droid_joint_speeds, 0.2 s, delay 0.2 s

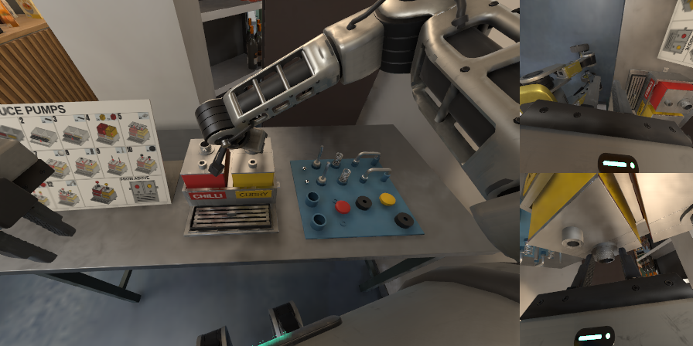R joints 104 16 -120 102 -117 86 -52, 508 -121 926, 53 -40 -75, 61 79 0, 44. L joints 115 62 -95 138 -69 93 -36, 280 200 1031, 0 0 -100, 92 -38 0, 22. Torso joints 397. Base. Head -17 49. Camera 115 -23 1267, 63 -19 -75, -29 -96 0

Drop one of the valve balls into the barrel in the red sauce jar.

[0.34, 0.19, 0.20, 0.10, 0.35, 0.08, 0.05, 0.60, 0.00, 0.00, 0.00, 0.00, 0.01, 0.00, 0.00, 0.80, -0.001, 0.000, 0.000, 0.00, 0.00, 0.00]
